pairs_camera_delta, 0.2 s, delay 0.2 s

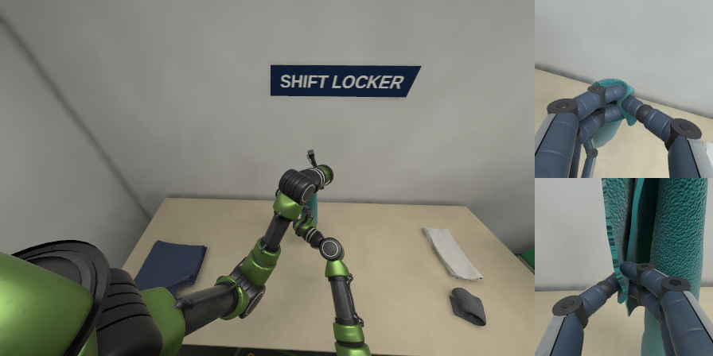R 141 129 793, -3 -53 85, 100 -2 3, 0, tips 0 -7 146, 12 4 147, -12 4 147. L 177 -21 677, 14 -12 98, 96 -23 -16, 0, tips 0 6 142, 12 -8 144, -12 -8 144. Base. Head 15 42. Camera 1764, 0 -74 -67

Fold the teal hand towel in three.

R: position x=+0 y=-28 z=-25 thumb thumb_x=+0 thumb_y=+25 thumb_z=-15 index index_x=+0 index_y=-19 index_z=-10 middle middle_x=+0 middle_y=-20 middle_z=-11 | L: position x=+0 y=-28 z=-25 rotation rx=+0.1 ry=+0.0 rz=+0.0 thumb thumb_x=+0 thumb_y=-14 thumb_z=-8 index index_x=+0 index_y=+11 index_z=-5 middle middle_x=+0 middle_y=+12 middle_z=-5 | base forward=+0 left=+0 turn_left=+0.0 | head pan=+0.1 tilt=+0.0
